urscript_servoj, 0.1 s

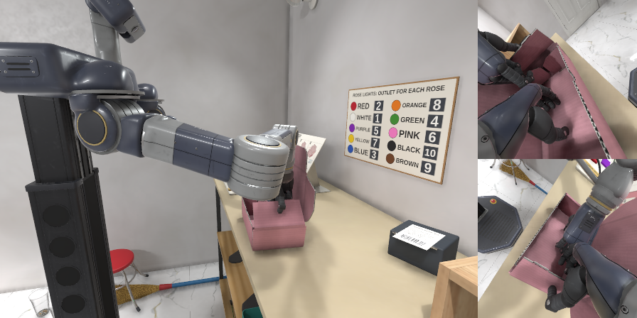R joints 26 77 -87 82 81 -84 -27, 473 -94 96, -6 -47 -88, 12 87 -47, 31, tips 17 12 109, 17 72 108, 7 44 70, -10 42 64, -21 40 56. L joints 34 64 -95 82 89 -51 -48, 478 18 18, 9 0 -100, -5 100 -1, 48, tips 15 -14 125, 21 -78 125, 4 -78 125, -13 -78 121, -27 -80 109. Torso joints 565. Base. Camera 229 -733 414, 19 96 -21, 98 -20 -2
servoj([0.4536, 1.3519, -1.5103, 1.4359, 1.4124, -1.4602, -0.4669]) # right
rq_move(173) # right
set_thumb([0.017, 0.012, 0.109]) # right
set_index([0.017, 0.072, 0.108]) # right
set_middle([0.007, 0.044, 0.070]) # right
set_ring([-0.010, 0.042, 0.064]) # right
set_little([-0.021, 0.040, 0.056]) # right
servoj([0.5858, 1.1247, -1.6547, 1.4239, 1.5450, -0.8842, -0.8374]) # left
rq_move(127) # left
set_thumb([0.015, -0.014, 0.125]) # left
set_index([0.021, -0.078, 0.125]) # left
set_middle([0.004, -0.078, 0.125]) # left
set_ring([-0.013, -0.078, 0.121]) # left
set_little([-0.027, -0.080, 0.109]) # left
set_torso([0.565])
set_base([0.000, 0.000, 0.0000])

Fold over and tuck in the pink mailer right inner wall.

servoj([0.4540, 1.3509, -1.5078, 1.4320, 1.4149, -1.4593, -0.4697]) # right
rq_move(142) # right
set_thumb([0.012, 0.003, 0.112]) # right
set_index([0.016, 0.077, 0.108]) # right
set_middle([0.006, 0.044, 0.074]) # right
set_ring([-0.010, 0.040, 0.066]) # right
set_little([-0.021, 0.040, 0.057]) # right
servoj([0.5835, 1.1097, -1.6721, 1.4011, 1.5317, -0.8792, -0.8542]) # left
rq_move(107) # left
set_thumb([0.015, -0.008, 0.125]) # left
set_index([0.022, -0.080, 0.126]) # left
set_little([-0.028, -0.080, 0.110]) # left
set_torso([0.564])
set_base([0.000, 0.000, -0.0006])
